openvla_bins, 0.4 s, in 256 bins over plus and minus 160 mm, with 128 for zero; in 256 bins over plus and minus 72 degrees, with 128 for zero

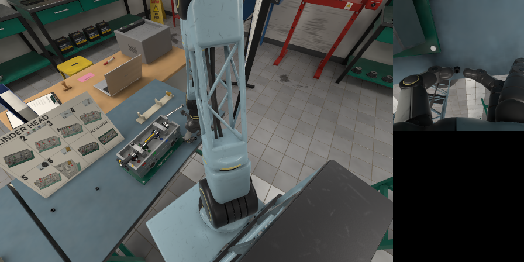R -3 35 939, 0 61 79, 70 -57 44, 20, tips 0 -23 157, 30 122 159, 0 20 160, -30 123 159. Base. Camera 779, 0 -61 -79

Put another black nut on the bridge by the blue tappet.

128 129 130 128 128 128 22 128 131 128 128 127 129 128 125 128 128 127 129 128 128 128
